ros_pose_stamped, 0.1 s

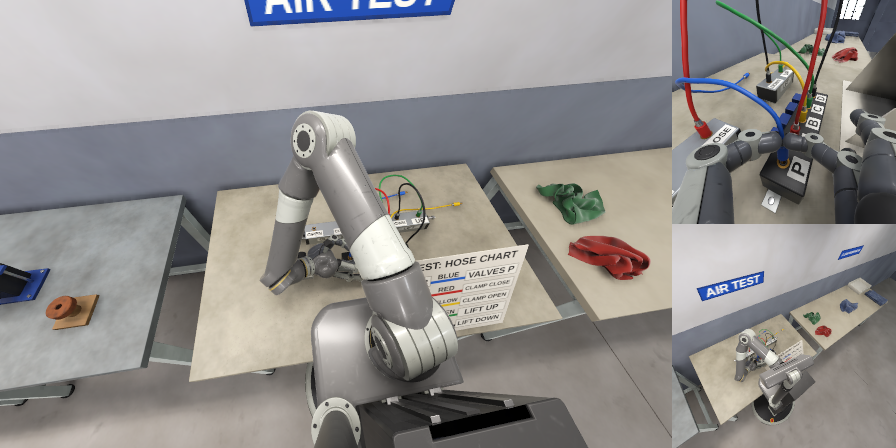R 374 23 93, 34 -87 -37, -93 -36 -1, 1, tips 0 -15 158, 30 95 176, 0 9 160, -30 96 176. Base. Camera 9 144 849, 54 -9 -84, -16 -99 0
pose: {position: {x: 0.3741, y: 0.0227, z: 0.0931}, orientation: {x: 0.681, y: -0.470, z: 0.465, w: 0.315}}
gripper: {position: 0.0007}
thumb: {thumb_x: 0.0000, thumb_y: -0.0151, thumb_z: 0.1580}
index: {index_x: 0.0303, index_y: 0.0947, index_z: 0.1757}
middle: {middle_x: 0.0000, middle_y: 0.0089, middle_z: 0.1604}
ring: {ring_x: -0.0303, ring_y: 0.0955, ring_z: 0.1763}
base: {forward: 0.0000, left: 0.0000, turn_left: 0.000}

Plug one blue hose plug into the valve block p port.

pose: {position: {x: 0.3687, y: 0.0329, z: 0.0910}, orientation: {x: 0.683, y: -0.469, z: 0.464, w: 0.314}}
gripper: {position: 0.0000}
thumb: {thumb_x: 0.0000, thumb_y: -0.0071, thumb_z: 0.1540}
index: {index_x: 0.0303, index_y: 0.1007, index_z: 0.1737}
middle: {middle_x: 0.0000, middle_y: -0.0022, middle_z: 0.1534}
ring: {ring_x: -0.0303, ring_y: 0.1005, ring_z: 0.1733}
base: {forward: -0.0001, left: 0.0000, turn_left: 0.000}
